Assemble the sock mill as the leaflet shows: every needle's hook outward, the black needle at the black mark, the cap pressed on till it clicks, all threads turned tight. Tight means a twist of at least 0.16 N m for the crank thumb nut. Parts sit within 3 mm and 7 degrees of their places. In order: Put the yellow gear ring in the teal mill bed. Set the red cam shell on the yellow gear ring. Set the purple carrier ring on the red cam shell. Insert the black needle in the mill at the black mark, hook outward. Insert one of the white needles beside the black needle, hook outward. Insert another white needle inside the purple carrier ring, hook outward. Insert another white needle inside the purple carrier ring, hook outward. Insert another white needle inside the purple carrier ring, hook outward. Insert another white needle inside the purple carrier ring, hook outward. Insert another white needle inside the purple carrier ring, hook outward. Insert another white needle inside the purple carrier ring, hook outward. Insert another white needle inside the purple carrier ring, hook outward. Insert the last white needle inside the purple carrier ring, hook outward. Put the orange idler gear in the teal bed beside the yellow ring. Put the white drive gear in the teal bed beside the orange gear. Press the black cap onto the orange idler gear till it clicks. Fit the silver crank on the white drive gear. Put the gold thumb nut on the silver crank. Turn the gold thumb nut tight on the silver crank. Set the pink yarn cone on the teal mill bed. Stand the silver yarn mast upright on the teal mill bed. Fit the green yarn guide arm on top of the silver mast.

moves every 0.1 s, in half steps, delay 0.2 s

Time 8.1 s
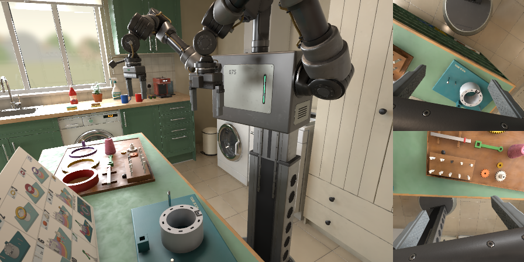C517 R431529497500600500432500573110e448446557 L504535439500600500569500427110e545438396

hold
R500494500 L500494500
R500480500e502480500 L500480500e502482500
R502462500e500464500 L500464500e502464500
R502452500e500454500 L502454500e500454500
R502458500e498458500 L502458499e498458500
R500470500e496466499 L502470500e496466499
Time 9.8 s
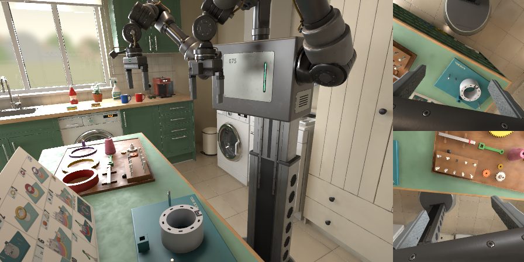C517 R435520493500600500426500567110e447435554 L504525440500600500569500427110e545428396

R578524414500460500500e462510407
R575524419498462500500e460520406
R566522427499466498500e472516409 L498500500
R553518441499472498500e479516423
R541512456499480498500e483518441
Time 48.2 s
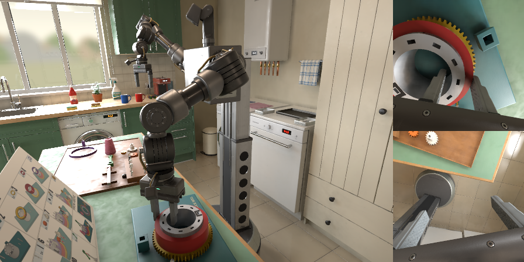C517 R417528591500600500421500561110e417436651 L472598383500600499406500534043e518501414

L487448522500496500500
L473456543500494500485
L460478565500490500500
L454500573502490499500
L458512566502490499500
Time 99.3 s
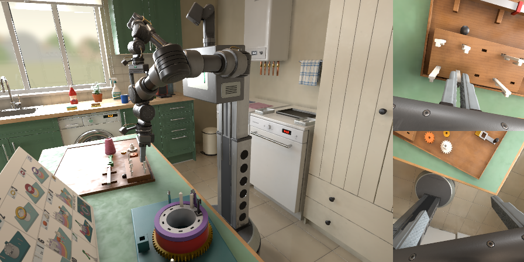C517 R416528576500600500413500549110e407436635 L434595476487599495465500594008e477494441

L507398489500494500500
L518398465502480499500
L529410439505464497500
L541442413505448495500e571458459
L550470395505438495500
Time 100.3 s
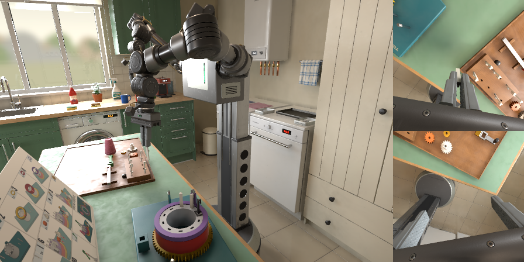C517 R416528576500600500413500549110e407436635 L448567446494600494416498554008e502477426

L555504388499432496500e556496482
L553502389499434498500e548486489
L553502389499434498500
L555500390497432497500
L555504390497432497500
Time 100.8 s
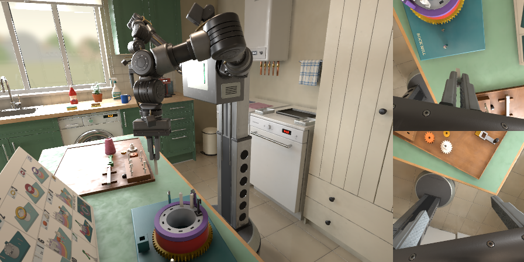C517 R416528576500600500413500549110e407436635 L462568418500600493400500499008e518478420

L552510393494436499500
L548516400494440499500
L536526424496454499500
L524534450496470499500
L509526478498486500500
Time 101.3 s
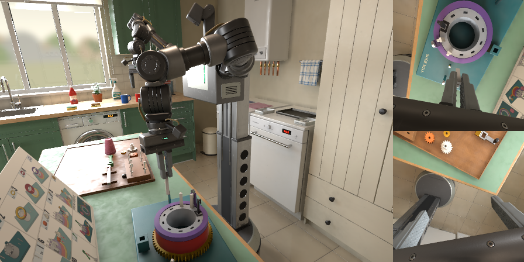C517 R416528576500600500413500549110e407436635 L474570392505600492416500446008e525482418

L502512492498496500500
hold
hold
L500498502
hold
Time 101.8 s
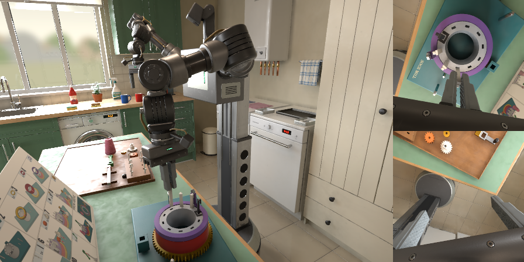C517 R416528576500600500413500549110e407436635 L477575387507599492421500438008e524485417

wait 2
L500502500
L500506502
L498510501
L498512500
L500512500
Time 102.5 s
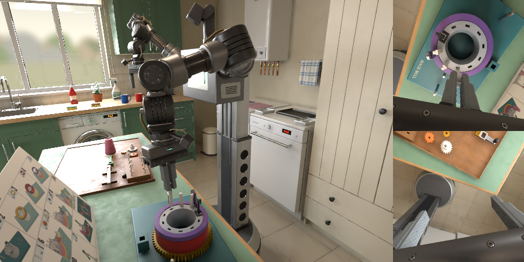C517 R416528576500600500413500549110e407436635 L477575387507599492421500438008e524486417

L500512500e496498501
L500512500
L500512500
L500512502
L500512500
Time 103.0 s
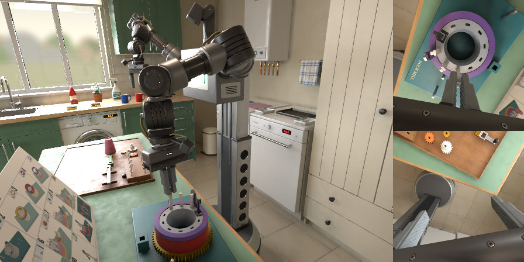C517 R416528576500600500413500549110e407436635 L476578387507599492421500438008e523486417

L500512500
L500512500
L500512500
L500512500
L500512502
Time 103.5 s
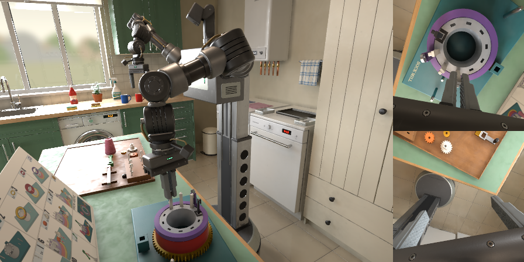C517 R416528576500600500413500549110e407436635 L476581387507599492421500438008e522488417

L500512502
L500512500
L500512500
hold
hold
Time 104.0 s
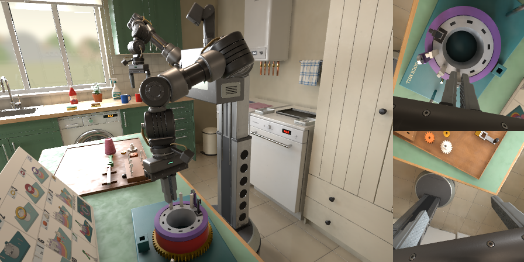C517 R416528576500600500413500549110e407436635 L476585387507599492421500438008e522490417

L500502500500500500510
L500502500500500500507
hold
hold
L502496500
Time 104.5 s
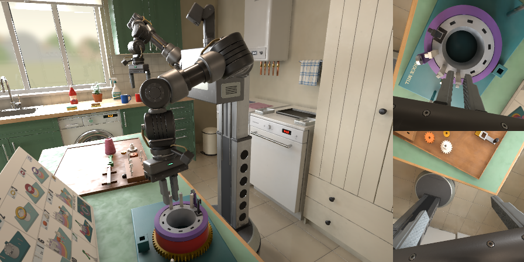C517 R416528576500600500413500549110e407436635 L476585387507599491421500438018e521490417

L500472502
L496446509500504498506
L473444543503520497500
L452464581505540495500
L436486606508554494500
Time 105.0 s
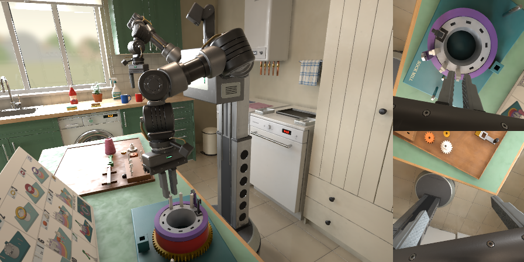C517 R416528576500600500413500549110e407436635 L476579389507599492420501440019e522488417

L430500615510560494500e440482521
L430508615510560494500
L432510613510558494500
L432510615512558495500
L431512617511558496500
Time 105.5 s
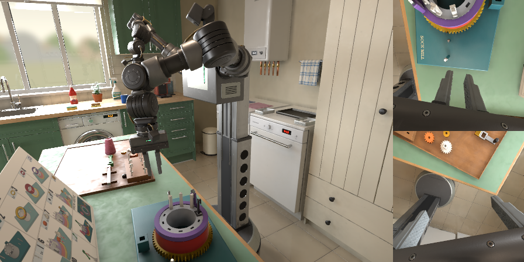C517 R416528576500600500413500549110e407436635 L460577415509599494402507483021e511483421

L432512615511558496500
L432512615511560496500e416498552
L430510615511558498500e416496558
L430510615511558498500
L432510615513558499500
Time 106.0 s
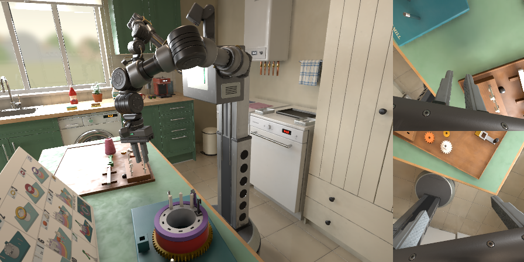C517 R416528576500600500413500549110e407436635 L443580444511599498407511534021e491483432

L432510613513558499500
L432510615512560501500
L432510613510558500500
L438510605510554500500
L445508592510546500500
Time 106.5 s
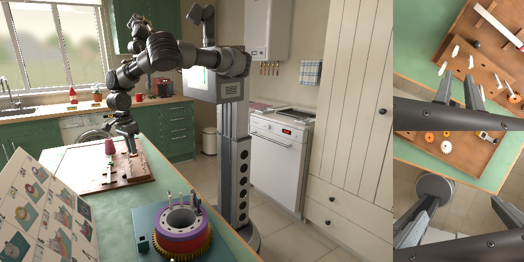C517 R416528576500600500413500549110e407436635 L425582473512599502436506577021e470485450

L457506570508536502500e462500567
L470504548506524501500
L484502525504512501500
L496500509502506500500
hold
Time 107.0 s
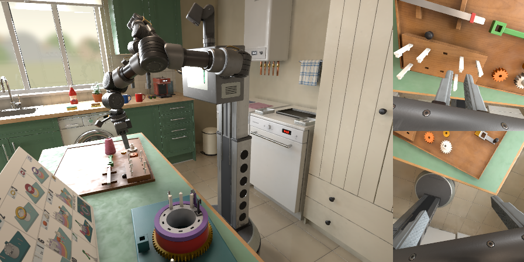C517 R416528576500600500413500549110e407436635 L414584491513599505464500593021e458486469

hold
hold
L500522500500498500500
L500546498
L502558499
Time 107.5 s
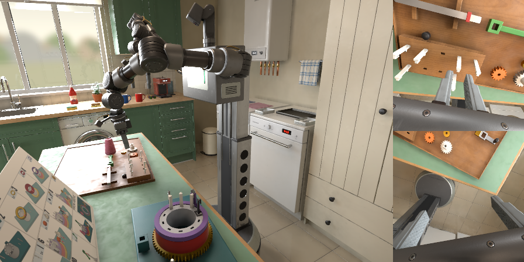C517 R416528576500600500413500549110e407436635 L414584492513599505465500594021e458486470

L500550498500500500479
L500532500
hold
hold
L502502500
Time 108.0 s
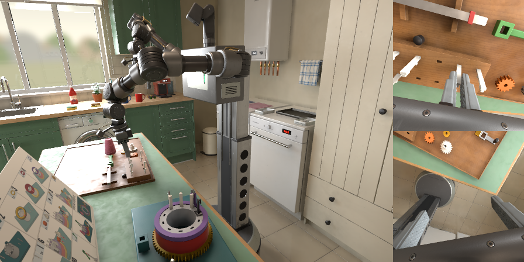C517 R416528576500600500413500549110e407436635 L414595491514599505465500594008e456494471

hold
hold
L500472500
L500438498500498500500
L508406485498490501500
L520400466498478501500
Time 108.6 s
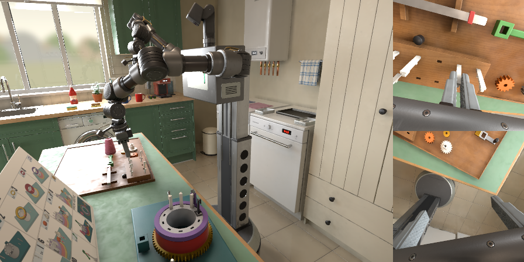C517 R416528576500600500413500549110e407436635 L414594492513599505465500594008e456493470

L536420433495456503500
L552450403495438503500
L560478387495430503500
L562490383495426503500e585494403
L562494387495426505500
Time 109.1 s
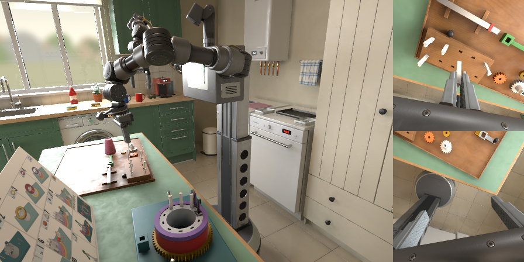C517 R416528577500600499413500549110e407436635 L420574480509599505440502580008e467480456

L561492389495426505500
L561492389497426503500
L562494385499424504500
L562496385499424504500
L560496385501426504500e594506450
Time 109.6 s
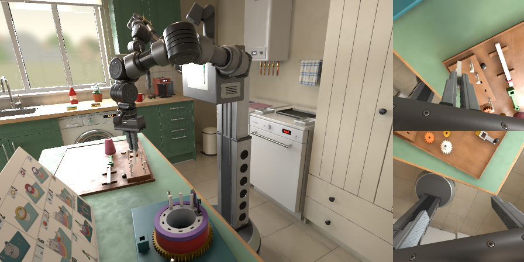C517 R416528576500600500413500549110e407436635 L435572451502600505404500529008e489480433

L560494387501428504500
L559494389501428504500
L561494389503426505500
L562494387505426505500
L562494387507426506500
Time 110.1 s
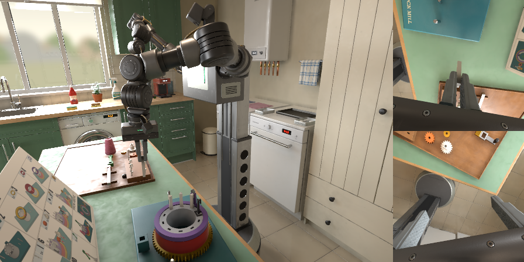C517 R416528576500600500413500549110e407436635 L450570423495600505406497465008e512483421

L560496387507426506500e559510487
L559500391507428504500e543508492
L556506394507430504500
L544520420507446504500
L530532443503464503500
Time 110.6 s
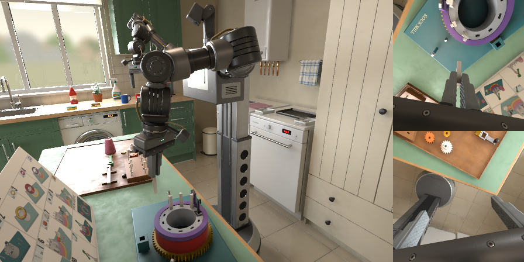C517 R416528576500600500413500549110e407436635 L466570394487599505447497415008e528486416

L513526472501484502500
L504512491500494500500
L500500500
hold
hold
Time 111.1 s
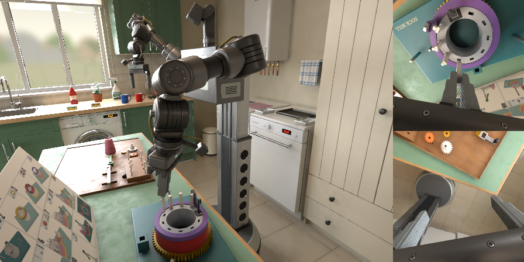C517 R416528576500600500413500549110e407436635 L472575381483598505473500404008e531491416

hold
hold
L500502502500498502500
L498506501500496502500
L498510501501496502500
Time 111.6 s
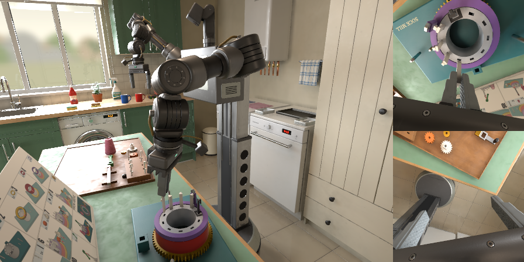C517 R416528576500600500413500549110e407436635 L472574381483599505473500404008e530491416

L498512500
L498512500
L500512500
L500512500
L500512502
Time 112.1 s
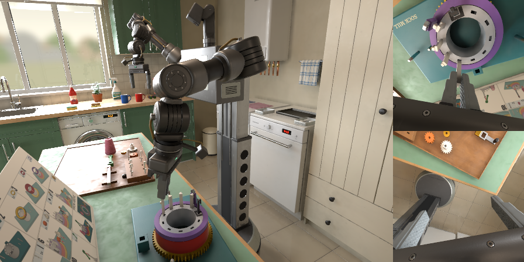C517 R416528576500600500413500549110e407436635 L472577382482598505475500403008e531493415

L500512502
L498512501
L498514500
L498514500
L498512500
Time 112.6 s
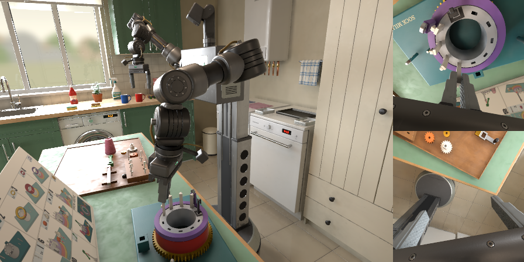C517 R416528576500600500413500549110e407436635 L472580382482598505475500403008e531494415

L498510501
L500512502
L500512502
L498512500
L498512500
